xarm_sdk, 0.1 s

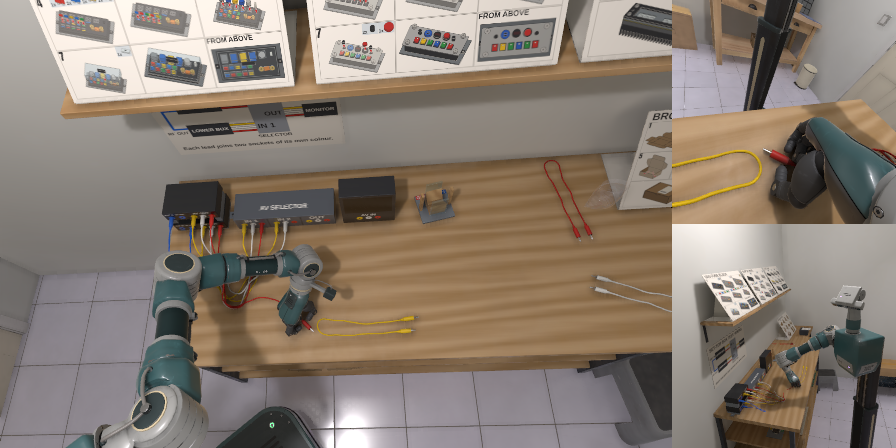R 191 -438 -4, -24 -3 -97, -15 99 1, 11, tips 17 28 107, 17 65 108, 6 44 74, -10 40 66, -21 39 59. Base. Camera -161 -434 1276, 38 -18 -91, -61 -79 -10
arm.set_servo_cartesian([191.2, -437.8, -3.7, 179.6, -13.7, -171.3])
arm.set_gripper_position(101)
arm.move_thumb(17.4, 28.2, 106.7)
arm.move_index(17.4, 65.4, 107.9)
arm.move_middle(6.2, 43.7, 74.2)
arm.move_ring(-10.1, 40.3, 66.0)
arm.move_little(-21.0, 38.9, 59.4)
base.move(0.0, 0.0, 0.0)

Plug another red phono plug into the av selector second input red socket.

arm.set_servo_cartesian([190.9, -438.0, -5.3, 179.6, -13.7, -171.3])
arm.set_gripper_position(37)
arm.move_thumb(17.4, 33.1, 106.7)
arm.move_index(18.4, 60.5, 107.9)
arm.move_middle(6.1, 43.8, 74.5)
arm.move_ring(-10.2, 40.3, 65.4)
arm.move_little(-20.6, 39.0, 59.5)
